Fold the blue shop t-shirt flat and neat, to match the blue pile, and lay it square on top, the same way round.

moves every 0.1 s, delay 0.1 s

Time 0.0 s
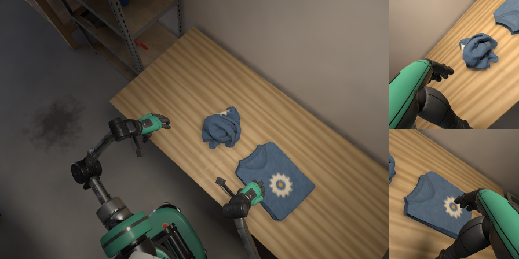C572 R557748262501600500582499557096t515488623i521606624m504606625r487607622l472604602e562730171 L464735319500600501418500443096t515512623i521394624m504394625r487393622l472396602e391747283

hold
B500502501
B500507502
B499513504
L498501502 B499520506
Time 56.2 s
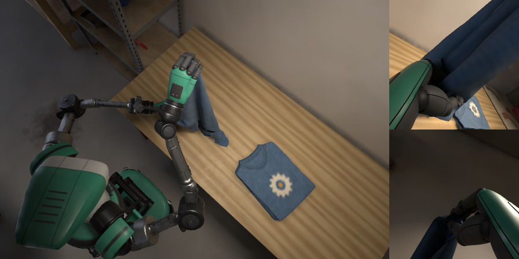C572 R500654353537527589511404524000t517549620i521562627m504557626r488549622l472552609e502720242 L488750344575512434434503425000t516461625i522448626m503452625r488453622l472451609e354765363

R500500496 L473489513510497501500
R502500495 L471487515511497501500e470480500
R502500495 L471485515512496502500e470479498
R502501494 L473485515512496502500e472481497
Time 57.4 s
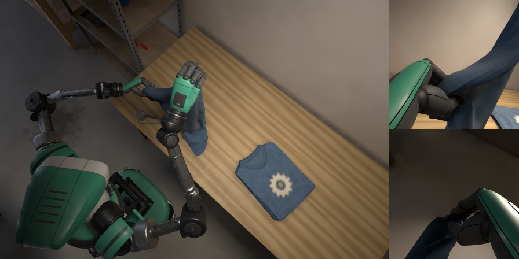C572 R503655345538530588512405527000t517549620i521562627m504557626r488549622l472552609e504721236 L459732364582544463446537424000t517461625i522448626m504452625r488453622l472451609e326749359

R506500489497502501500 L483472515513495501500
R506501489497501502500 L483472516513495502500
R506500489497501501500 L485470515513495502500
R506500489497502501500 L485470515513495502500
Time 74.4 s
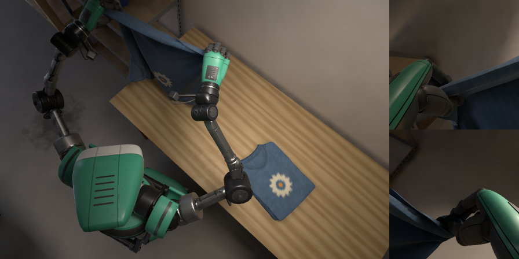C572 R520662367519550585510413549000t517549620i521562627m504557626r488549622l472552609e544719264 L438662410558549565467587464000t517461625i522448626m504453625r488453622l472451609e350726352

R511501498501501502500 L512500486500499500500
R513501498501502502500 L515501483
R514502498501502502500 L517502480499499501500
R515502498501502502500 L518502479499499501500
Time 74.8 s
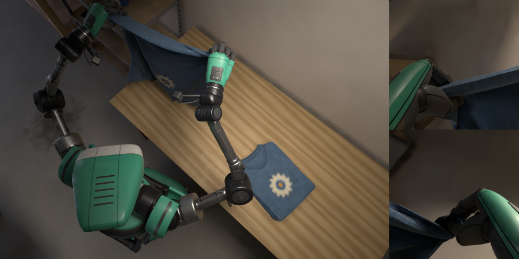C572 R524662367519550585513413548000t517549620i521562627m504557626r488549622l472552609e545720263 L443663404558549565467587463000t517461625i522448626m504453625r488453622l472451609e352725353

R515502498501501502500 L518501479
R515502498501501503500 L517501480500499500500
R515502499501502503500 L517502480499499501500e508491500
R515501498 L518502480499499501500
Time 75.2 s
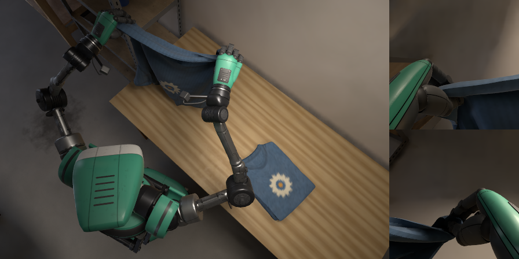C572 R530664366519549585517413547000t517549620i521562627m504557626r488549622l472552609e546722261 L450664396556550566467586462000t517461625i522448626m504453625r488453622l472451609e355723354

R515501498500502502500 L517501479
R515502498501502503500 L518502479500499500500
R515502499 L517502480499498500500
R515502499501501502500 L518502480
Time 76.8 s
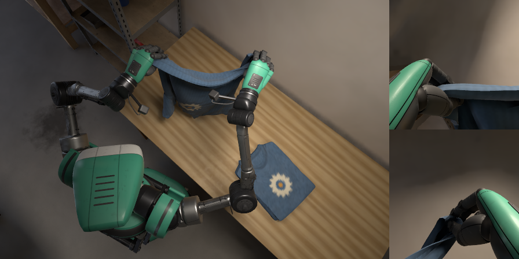C572 R555667364521548585533415540000t517549620i521562627m504557626r488549622l472552609e549727256 L479668364551554567468584457000t517461625i522448626m504453625r488453622l472451609e379708352

R515502498 L517501480
R515502498500501502500 L517502479
R515502499501502502500 L517501480500499500500
R514502499501502503500 L517501480
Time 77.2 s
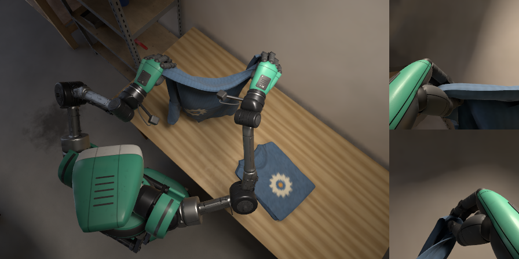C572 R562668364521548585537416539000t517549620i521562627m504557626r488549622l472552609e550728255 L486669355550555567468584456000t517461625i522448626m504453625r488453622l472451609e387704349

R515501498501502503500 L517502480500499500500
R515501497501502502500 L517502480e518490488
R515502498501502502500 L517501479499499501500
R515502499501502502500 L517501480
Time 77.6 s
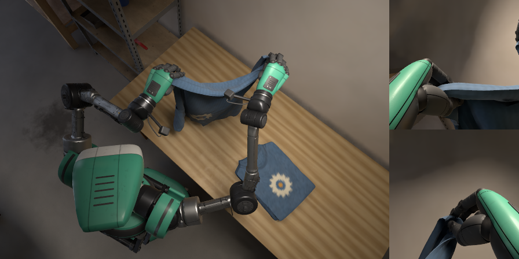C572 R568669363521548585541416537000t517549620i521562627m504557626r488549622l472552609e550729254 L493670348549555568468584455000t517461625i522448626m504453625r488453622l472451609e395700345

R515501499501502502500 L517501480500499500500
R515502499501502502500 L517502480500498500500
R515502498501501503500 L517501480
R515502498501501503500 L517501479
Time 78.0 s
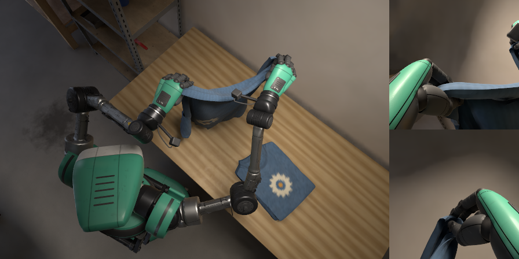C572 R574670363522547585545417534000t517549620i521562627m504557626r488549622l472552609e550729254 L500670339547556568468583454000t517461625i522448626m504453625r488453622l472451609e403697340

R515501498501502502500 L517501479500499500500e517493483
R514501499501502502500 L517502480e517493481
R514501498501502502500 L517501480499499500500e514491479
R513502498501501502500 L515501482e510489478
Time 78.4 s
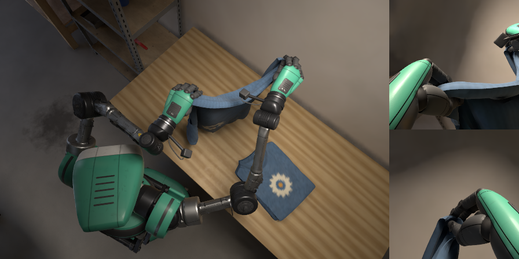C572 R581671362522547585548419532000t517549620i521562627m504557626r488549622l472552609e550730254 L507671331545556569469583453000t517461625i522448626m504453625r488453622l472451609e411695333

R511501498501501502500 L513500484500499500500e506487478
R508501499 L509501487e504491483
R505499499500501501500 L506500491e502493487
R503500500 L503500496
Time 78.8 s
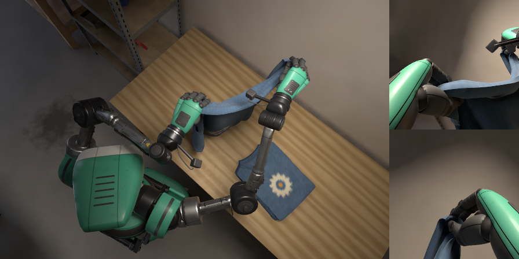C572 R586672362522547586551420531000t516549620i521562627m504557626r488549622l472552609e550730254 L513672325544557569469582452000t517461625i522448626m504453625r488453622l472451609e414690324

hold
hold
hold
hold
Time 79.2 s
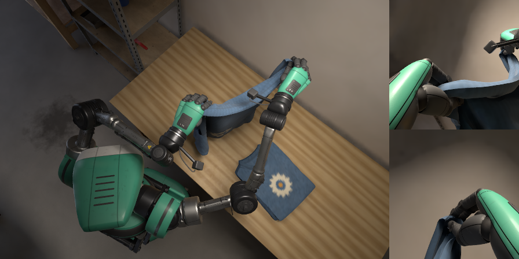C572 R587672362522547585552420531000t516549620i521562627m504557626r488549622l472552609e550730255 L514672324544557569469582452000t517461625i522448626m504453625r488453622l472451609e414690323

hold
R499499499 L499499500
L498499500
L498499500499500500500
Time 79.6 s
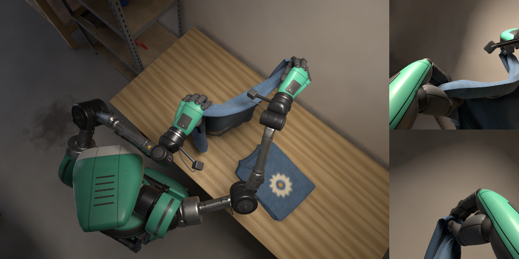C572 R586672362522547585552420531000t516549620i521562627m504557626r488549622l472552609e550730255 L514672324544557569469582452000t517461625i522448626m504453625r488453622l472451609e414690323

hold
hold
hold
hold
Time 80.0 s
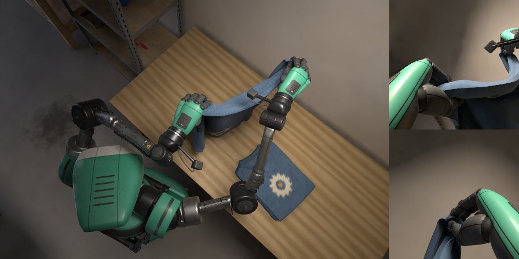C572 R586672362522547585551420531000t516549620i521562627m504557626r488549622l472552609e550730255 L514672324544558569469582451000t517461625i522448626m504453625r488453622l472451609e414690323

hold
hold
hold
hold
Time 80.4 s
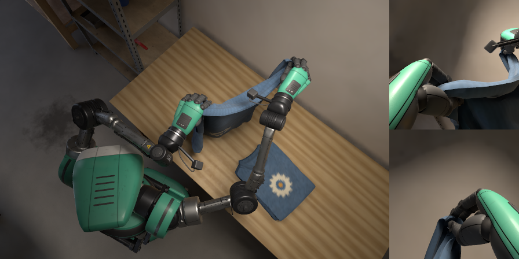C572 R586672362522547585552420531000t516549620i521562627m504557626r488549622l472552609e550730255 L514672324544558569469582451000t517461625i522448626m504453625r488453622l472451609e414690323

hold
hold
hold
hold
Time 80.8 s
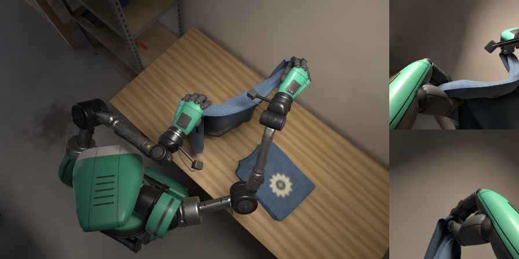C572 R586672362522547585552420531000t516549620i521562627m504557626r488549622l472552609e550730255 L514672324544558569469582451000t517461625i522448626m504453625r488453622l472451609e414690323

hold
hold
hold
hold
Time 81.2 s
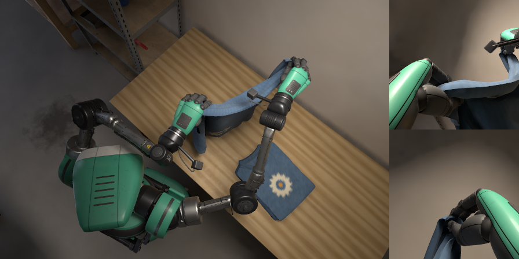C572 R586672362522547585552420531000t516549620i521562627m504557626r488549622l472552609e550730255 L514672324544558569469582451000t517461625i522448626m504453625r488453622l472451609e414690323

hold
hold
hold
hold
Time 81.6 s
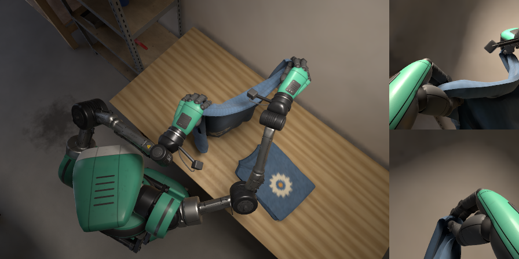C572 R586672362522547585552420531000t516549620i521562627m504557626r488549622l472552609e550730255 L514672324544558569469582451000t517461625i522448626m504453625r488453622l472451609e414690323

hold
hold
hold
hold
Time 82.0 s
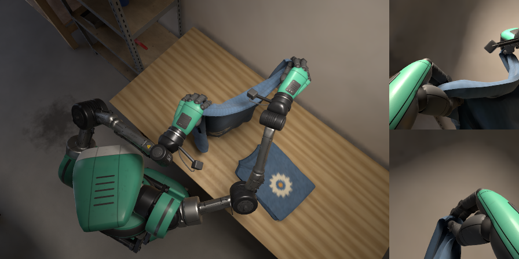C572 R586672362522547585552420531000t516549620i521562627m504557626r488549622l472552609e550730255 L514672324544558569469582451000t517461625i522448626m504453625r488453622l472451609e414690323

hold
hold
hold
hold
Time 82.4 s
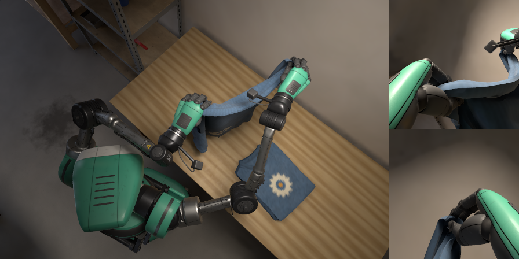C572 R586672362522547585552420531000t516549620i521562627m504557626r488549622l472552609e550730255 L514672324544558569469582451000t517461625i522448626m504453625r488453622l472451609e414690323

hold
hold
hold
hold
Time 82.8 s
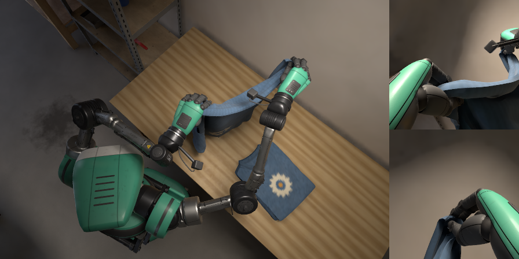C572 R586672362522547585552420531000t516549620i521562627m504557626r488549622l472552609e550730255 L514672324544558569469582451000t517461625i522448626m504453625r488453622l472451609e414690323

hold
hold
hold
hold
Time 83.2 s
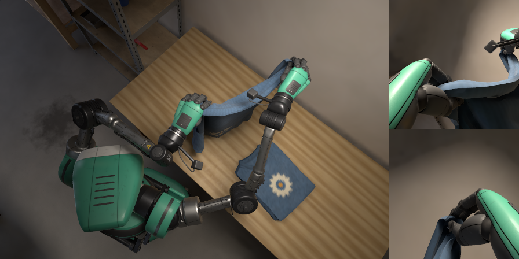C572 R586672362522547585552420531000t516549620i521562627m504557626r488549622l472552609e550730255 L514672324544558569469582451000t517461625i522448626m504453625r488453622l472451609e414690323

hold
hold
hold
hold
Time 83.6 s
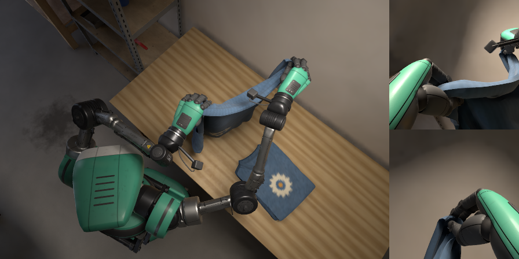C572 R586672362522547585552420531000t516549620i521562627m504557626r488549622l472552609e550730255 L514672324544558569469582451000t517461625i522448626m504453625r488453622l472451609e414690323

hold
hold
hold
hold
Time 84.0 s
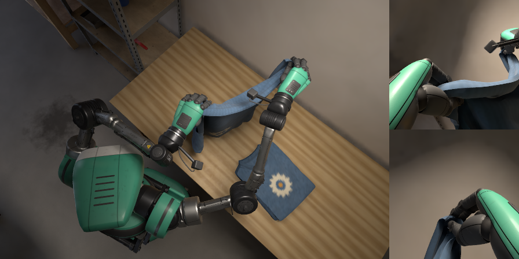C572 R586672362522547585552420531000t516549620i521562627m504557626r488549622l472552609e550730255 L514672324544558569469582451000t517461625i522448626m504453625r488453622l472451609e414690323

hold
hold
hold
hold
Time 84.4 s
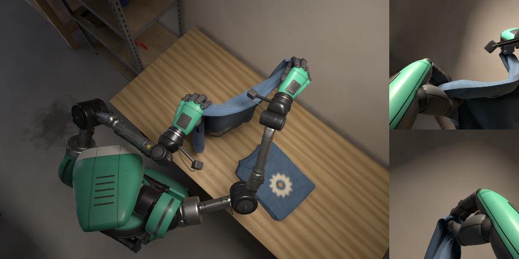C572 R586672362522547585552420531000t516549620i521562627m504557626r488549622l472552609e550730255 L514672324544558569469582451000t517461625i522448626m504453625r488453622l472451609e414690323

hold
hold
hold
hold
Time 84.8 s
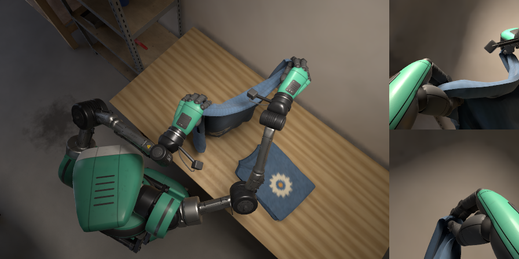C572 R586672362522547585552420531000t516549620i521562627m504557626r488549622l472552609e550730255 L514672324544558569469582451000t517461625i522448626m504453625r488453622l472451609e414690323

hold
hold
hold
hold
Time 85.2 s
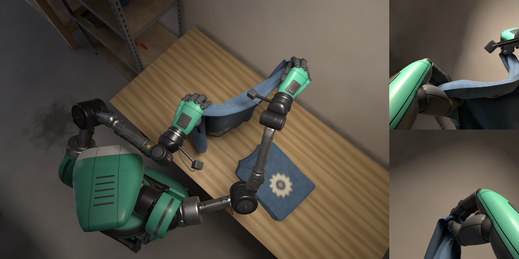C572 R586672362522547585552420531000t516549620i521562627m504557626r488549622l472552609e550730255 L514672324544558569469582451000t517461625i522448626m504453625r488453622l472451609e414690323

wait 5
R499499500 L499500500
R497503503 L497503502500499500500
R493507506500499500500 L494507505499498500500e493497501
R489514510499497499500 L490513509499497501500e488495502
R485518513498496499500 L486518512498496501500e487497506
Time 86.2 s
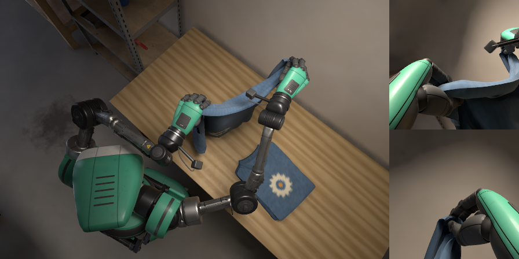C572 R585673363522547585551420531000t516549620i521562627m504557626r488549622l472552609e550731255 L513674325543558569470582451000t517461625i522448626m504453625r488453622l472451609e413689323

R482522517497495499500 L483523515497495501500e488501511
R480524519497495500500 L482526517497494501500
R479527520497494500500 L481526518497494502500
R478526519497494499500 L481526518497494502500
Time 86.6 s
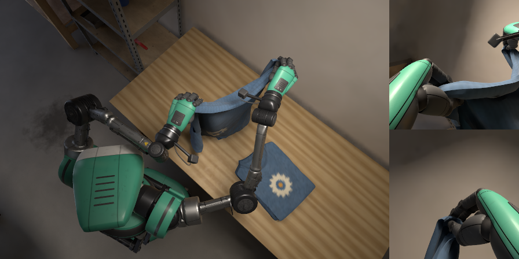C572 R578682369517550585548421537000t517549620i521562627m504557626r488549622l472552609e551734255 L506683331538560570472580446000t517461625i522448626m504453625r488453622l472451609e408689328

R479526518497494499500 L481527518496494502500
R479526518497495499500 L481527518497494501500
R480526519497495499500 L481526518497494501500e489505512
R479526519497494499500 L481526518497494502500e489505511
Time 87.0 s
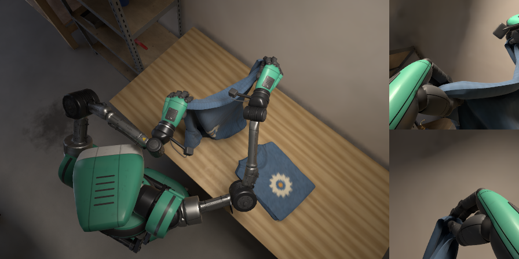C572 R570693377511553584544422544000t517549620i521562627m504557626r488549622l472552609e551737257 L498694338532564570476577441000t517461625i522448626m504453625r488453622l472451609e403692334

R479525518497494499500 L481526518496493502500e489506511
R480526518497494499500 L481527518496493501500
R480525518497495499500 L481527518497494501500
R480525518497495499500 L481526518497494502500e487504508
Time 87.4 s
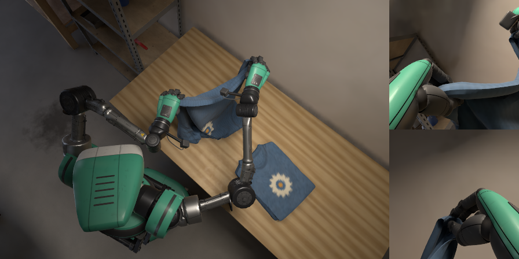C572 R561704385505557582539423551000t517549620i521562627m504557626r488549622l472552609e551740260 L490705346525567570480574436000t517461625i522448626m504453625r488453622l472451609e398695339

R480524517497494499500 L481526518497494502500e485498503
R481524516497494499500 L480525518497494501500e486500504
R481524516497494499500 L480526518497494501500e487503505
R480526517497495499500 L481527518496494502500e487501502
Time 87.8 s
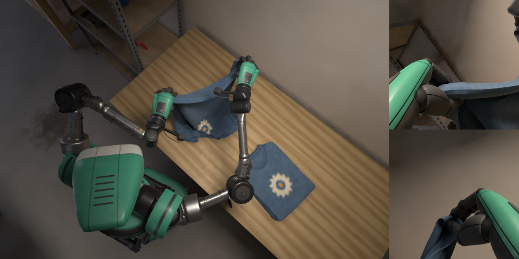C572 R553714392500560580534425557000t517549620i521562627m504557626r488549622l472552609e549743264 L482716354518570569484571432000t517461625i522448626m504453625r488453622l472451609e393696342

R481525518497495499500 L481526519496494502500e488501502
R481524517497494499500 L481525519497493501500e489505506
R482524516497494499500 L480526518497493501500e490509509
R482525516497495500500 L480527518497494501500e490511510
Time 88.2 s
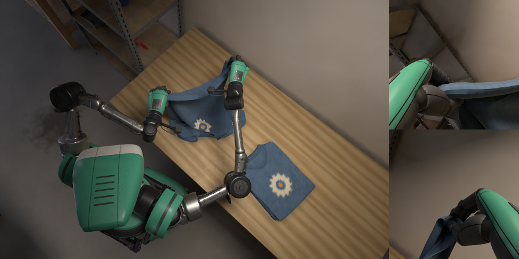C572 R545725399495564577528427562000t517549621i521562627m504557626r488549622l472552609e548745269 L474727362511574567489568427000t517460625i522448626m504453625r488453622l472451609e387698344

R482523516498496500500 L481526518496494501500e488508508
R481523516498496499500 L481526518496494501500e488501502
R481524515499497499500 L480526518496494500500e488502502
R482523515500498499500 L480525519496494500500e486507506
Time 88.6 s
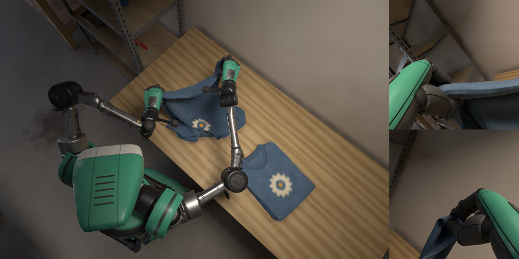C572 R537736406491567574523429567000t517549621i521562627m504557626r488549622l472552609e545748274 L466738369505577564495564423000t517460625i522448626m504453625r488453622l472451609e383701347

R482524515500498499500 L480526519495495500500e486512508
R481524515500498499500 L480526519495495499500
R482523514500498498500 L480525519496495499500
R481523514500498499500 L480526518496494499500
